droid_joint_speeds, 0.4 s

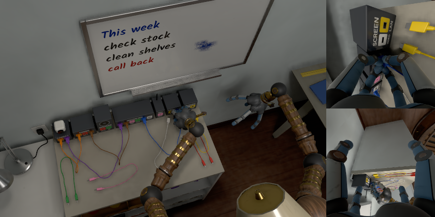R joints 60 57 -68 77 81 -91 -115, 743 -405 95, 9 49 -86, -59 73 35, 195, tips 0 -110 179, 109 0 179, 0 109 179, -109 0 179. L joints 8 42 -62 81 -5 -74 109, 872 -58 55, 75 5 -65, -38 -79 -49, 4, tips 0 18 176, 7 4 170, -4 -6 169, -20 -6 176. Torso joints 297. Base. Camera 67 357 1755, 44 -17 -88, -29 -96 4

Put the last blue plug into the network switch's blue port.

[0.00, 0.00, 0.00, 0.00, 0.00, 0.00, 0.00, 0.00, 0.000, 0.000, 0.000, 0.000, 0.000, 0.000, 0.000, 0.000, 0.000, 0.000, 0.000, 0.000, 0.00, 0.01, 0.01, 0.00, 0.01, 0.00, -0.01, 1.00, 0.000, -0.003, -0.003, -0.004, 0.000, -0.004, -0.002, 0.008, -0.006, 0.005, 0.002, -0.004, 0.000, 0.000, 0.000, 0.000]
